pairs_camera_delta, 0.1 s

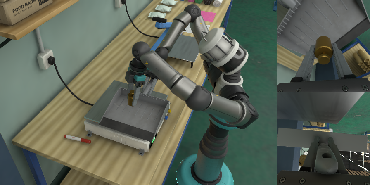R 33 10 1282, -35 88 -31, 92 26 -29, 22. L -29 29 1147, -17 81 57, 46 57 -68, 39. Camera 1042, 1 -76 -65

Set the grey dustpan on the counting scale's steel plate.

R: position x=+0 y=-1 z=+0 rotation rx=-0.4 ry=-0.1 rz=+0.2 grip=-22 | L: position x=+19 y=+3 z=+35 rotation rx=+0.3 ry=+0.1 rz=-0.2 grip=-38
